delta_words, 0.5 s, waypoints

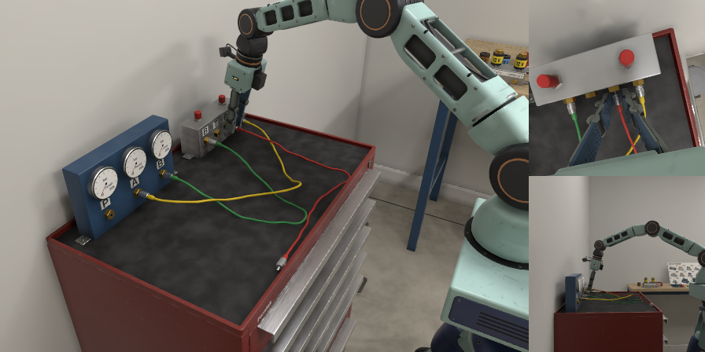R -78 589 1141, -22 97 11, 49 1 87, 22. Base. Camera 646, 0 55 83, 100 0 0

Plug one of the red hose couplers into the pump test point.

R right 12 down 1 near 7 tipnear 2 ccw 1 tipright 5 open 11 B500500500
